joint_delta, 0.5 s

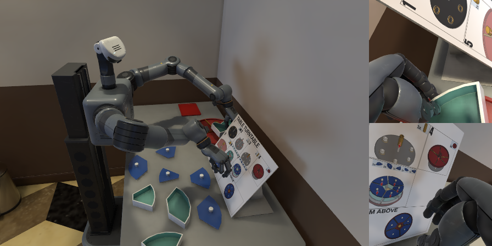R joints 101 85 -117 134 42 -76 119, 550 -281 152, 13 -10 -99, 78 -61 16, 26, tips 16 26 124, 25 69 125, 6 68 124, -13 40 67. L joints 95 52 -97 86 102 -46 11, 667 100 128, -16 10 -98, -75 64 18, 0, tips 17 -40 123, 24 -54 124, 6 -53 124, -13 -42 57. Torso joints 567. Base. Camera 349 -1037 841, 5 86 -51, 100 -4 2

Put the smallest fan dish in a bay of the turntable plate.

R500499501500501499500501t500500500i500500500m500500499r500500499 L449409580308581429257500t506465481i499518491m500518489r500501500 B500500500
